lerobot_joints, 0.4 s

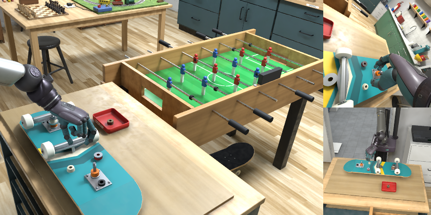R joints 40 6 46 117 -55 42 70, 486 -55 143, -3 -17 -99, 86 -51 6, 34, tips 15 22 124, 24 72 126, 7 72 125, -10 40 66, -21 39 59. Torso joints 578. Camera 196 -854 774, 51 69 -52, 82 -57 6
{"j1.pos": 39.8, "j2.pos": 6.1, "j3.pos": 46.4, "j4.pos": 116.6, "j5.pos": -55.2, "j6.pos": 41.9, "j7.pos": 70.4, "grip.pos": 36, "thumb_x.pos": 14.7, "thumb_y.pos": 22.2, "thumb_z.pos": 124.4, "index_x.pos": 23.5, "index_y.pos": 71.8, "index_z.pos": 125.7, "middle_x.pos": 6.6, "middle_y.pos": 71.5, "middle_z.pos": 124.9, "ring_x.pos": -9.8, "ring_y.pos": 40.4, "ring_z.pos": 65.7, "little_x.pos": -21.5, "little_y.pos": 38.9, "little_z.pos": 59.4, "t1.pos": 578.1}

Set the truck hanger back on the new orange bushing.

{"j1.pos": 10.0, "j2.pos": 25.7, "j3.pos": 43.4, "j4.pos": 103.9, "j5.pos": -65.5, "j6.pos": 90.8, "j7.pos": 122.9, "grip.pos": 36, "thumb_x.pos": 14.8, "thumb_y.pos": 21.7, "thumb_z.pos": 124.5, "index_x.pos": 23.3, "index_y.pos": 72.5, "index_z.pos": 125.3, "middle_x.pos": 6.6, "middle_y.pos": 71.4, "middle_z.pos": 124.9, "ring_x.pos": -9.9, "ring_y.pos": 40.3, "ring_z.pos": 65.6, "little_x.pos": -21.1, "little_y.pos": 38.9, "little_z.pos": 59.3, "t1.pos": 578.1}
